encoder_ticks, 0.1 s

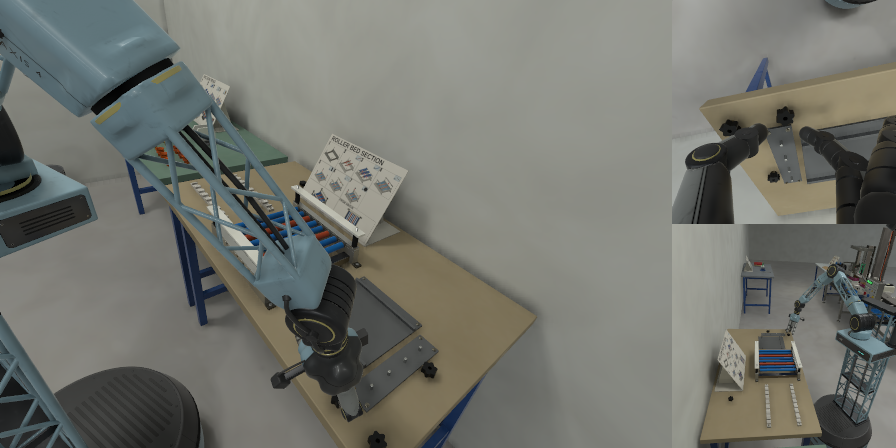R joints 98 54 23 99 -12 25 -128, 234 -698 930, 24 -7 -97, 57 82 8, 42, tips 0 -34 176, 30 125 157, 0 31 178, -30 124 157. Torso joints 651. Base. Camera -107 -816 1519, 76 37 -53, 49 -87 10
3163,2657,2314,3170,1908,2334,588,42,0,-34,176,30,125,157,0,31,178,-30,124,157,651,0,0,2048

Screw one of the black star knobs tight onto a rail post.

3159,2661,2310,3170,1906,2325,591,42,0,-34,176,30,125,157,0,31,178,-30,124,157,651,0,0,2048
